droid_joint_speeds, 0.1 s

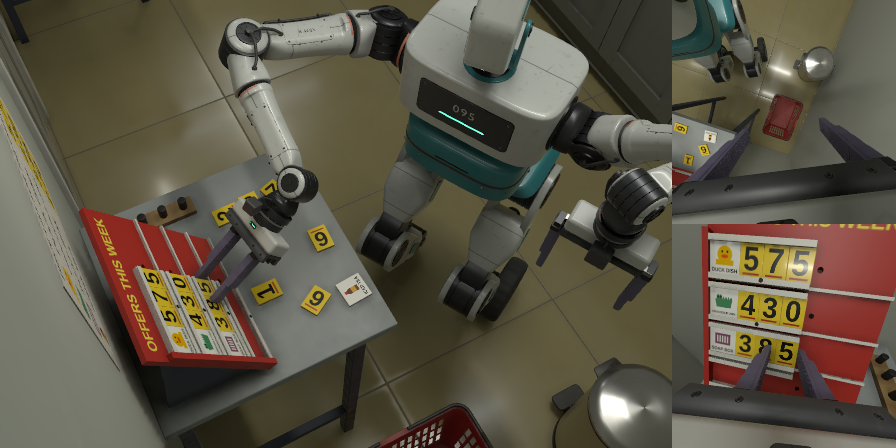R joints 109 36 -112 100 -134 72 100, 668 -231 115, 79 -24 -57, -36 -93 -9, 48. L joints -12 136 38 87 -44 107 -155, 376 338 311, 0 0 -100, 0 100 0, 128. Torso joints 221. Camera 1073 293 1464, -42 -26 -87, -56 83 2

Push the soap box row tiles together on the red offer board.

[0.25, -0.04, -0.07, 0.26, 0.26, 0.13, 0.12, 0.63, 0.00, 0.00, 0.00, 0.00, 0.00, 0.00, 0.00, 0.00, 0.001]
